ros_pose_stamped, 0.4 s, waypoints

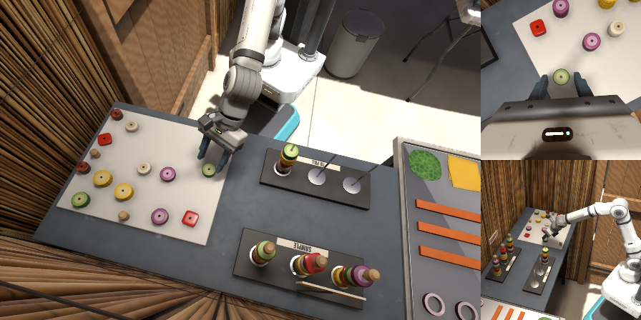R 644 205 63, 53 -1 -85, -2 -100 0, 52. Camera 857 415 665, -39 -22 -89, -60 80 6
pose: {position: {x: 0.6444, y: 0.2047, z: 0.0629}, orientation: {x: 0.961, y: -0.007, z: 0.275, w: 0.004}}
gripper: {position: 0.0516}

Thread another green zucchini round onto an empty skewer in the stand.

pose: {position: {x: 0.6551, y: 0.2046, z: 0.0366}, orientation: {x: 0.961, y: -0.007, z: 0.277, w: 0.003}}
gripper: {position: 0.0486}
